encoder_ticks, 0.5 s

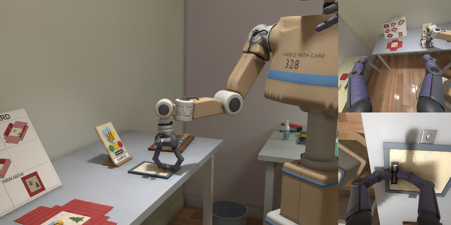R joints 28 2 1 67 32 -99 21, 434 -325 12, -4 6 -100, 58 -81 -7, 8, tips 0 -13 130, 0 12 131. L joints 95 71 -24 142 -79 19 -148, 347 238 537, 67 -58 -46, -71 -67 -21, 126, tips 0 75 146, 0 -74 147. Torso joints 632. Base. Camera 1108 801 484, -51 -84 -19, -86 52 0
2369,2073,2063,2810,2413,926,2283,8,0,-13,130,0,12,131,3127,2860,1774,3662,1147,2266,366,126,0,75,146,0,-74,147,632,0,0,2048

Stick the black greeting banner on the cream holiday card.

2377,2066,2077,2781,2406,945,2280,0,0,-11,128,0,8,129,3128,2860,1774,3662,1147,2266,367,126,0,75,146,0,-74,147,632,0,0,2048
